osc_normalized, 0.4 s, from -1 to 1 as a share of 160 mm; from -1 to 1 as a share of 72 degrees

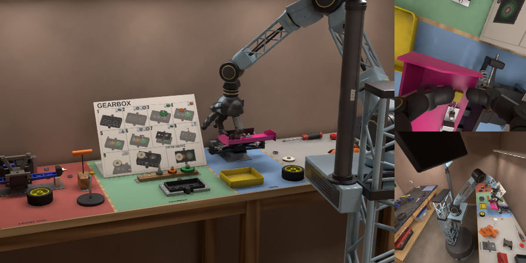R 591 394 999, 5 2 -100, 90 42 5, 15, tips 0 -20 157, 30 125 156, 0 18 160, -30 123 158. Base. Camera -1637 955 1720, 94 -18 -29, -19 -98 0

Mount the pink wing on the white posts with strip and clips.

[-0.018, -0.005, 0.012, 0.000, 0.000, 0.000, 0.80, 0.000, 0.000, 0.000, 0.000, 0.000, 0.000, 0.000, 0.000, 0.000, 0.000, 0.000, 0.000, 0.000, 0.000, 0.000]
